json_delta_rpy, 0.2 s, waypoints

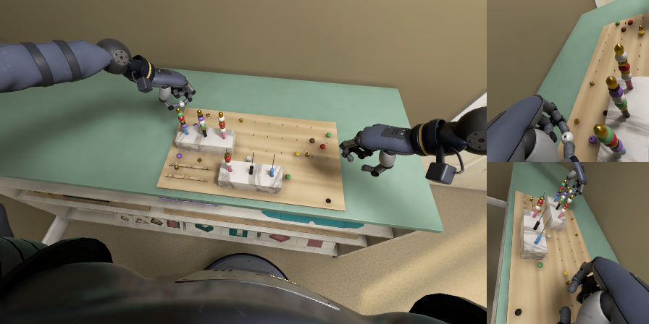R 404 -220 161, -6 4 -100, 57 82 0, 11, tips 18 28 107, 17 65 108, 7 44 74, -10 40 66, -22 39 59. L 572 267 118, -4 -5 -100, -72 70 0, 4, tips 18 -33 106, 18 -59 108, 7 -44 65, -10 -41 58, -21 -40 52. Base. Head 8 60. Camera 116 10 610, 50 7 -86, 14 -99 0

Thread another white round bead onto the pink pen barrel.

{"right": {"position": {"x": 0.1, "y": -0.2, "z": 0.0}, "grip": 0.11, "thumb": {"thumb_x": 0.0, "thumb_y": 0.2, "thumb_z": 0.3}, "index": {"index_x": 0.0, "index_y": -0.1, "index_z": -0.1}, "middle": {"middle_x": 0.0, "middle_y": -0.3, "middle_z": -0.4}, "ring": {"ring_x": 0.0, "ring_y": 0.0, "ring_z": -0.1}, "little": {"little_x": 0.2, "little_y": 0.0, "little_z": 0.0}}, "left": {"position": {"x": -20.6, "y": -22.0, "z": 44.4}, "rotation": {"roll": -0.1, "pitch": 0.3, "yaw": -0.1}, "grip": 0.00, "thumb": {"thumb_x": 0.2, "thumb_y": -4.1, "thumb_z": -2.1}, "index": {"index_x": 1.3, "index_y": 6.9, "index_z": -3.8}, "middle": {"middle_x": 0.0, "middle_y": 0.0, "middle_z": -0.9}, "ring": {"ring_x": -0.1, "ring_y": -0.2, "ring_z": -0.5}, "little": {"little_x": 0.5, "little_y": 0.1, "little_z": 0.0}}}
